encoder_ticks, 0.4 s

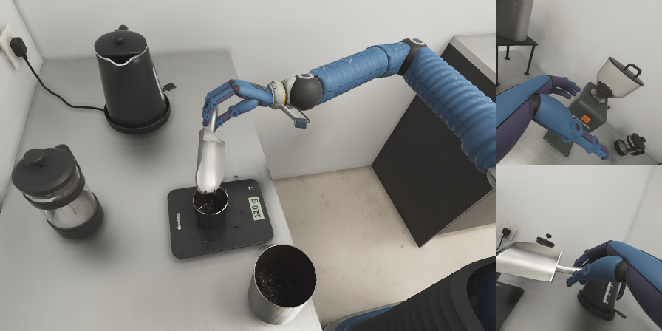R joints -47 80 61 127 13 -27 92, 666 -541 128, 79 21 -58, 61 -24 75, 4, tips 15 35 145, 22 59 142, 6 48 142, -11 50 138. L joints 94 38 -40 128 49 -100 139, 639 87 412, 59 -75 -30, -75 -65 14, 116, tips 15 27 139, 23 -111 142, 6 -111 142, -11 -112 137. Torso joints 242. Camera 740 -33 641, -20 -58 -79, -97 22 8
1510,2953,2738,3492,2199,1736,3091,4,15,35,145,22,59,142,6,48,142,-11,50,138,3123,2482,1598,3504,2603,915,3629,116,15,27,139,23,-111,142,6,-111,142,-11,-112,137,242

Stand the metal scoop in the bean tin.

1505,3003,2814,3445,2606,1659,2750,0,16,55,141,20,40,134,5,44,140,-10,45,136,3127,2481,1599,3502,2605,914,3629,116,15,27,139,23,-111,142,6,-111,142,-11,-111,137,240
